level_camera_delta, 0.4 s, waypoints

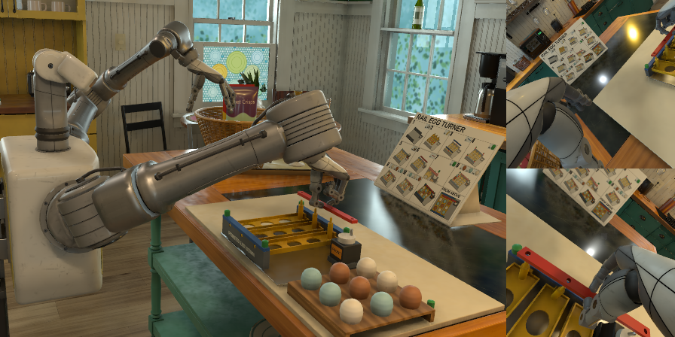R 196 442 1269, -4 100 -2, 89 5 45, 1, tips 18 41 122, 18 67 122, 7 49 67, -11 47 60. L -117 265 1613, 0 100 0, -99 0 -12, 104, tips 9 10 133, 25 -112 135, 6 -113 135, -11 -113 131. Base. Camera 561, 1 27 96, 100 -4 0

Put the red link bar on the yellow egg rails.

R499515497503499500499t503526486i505476487m500500500r499499500 L501500500500500500500
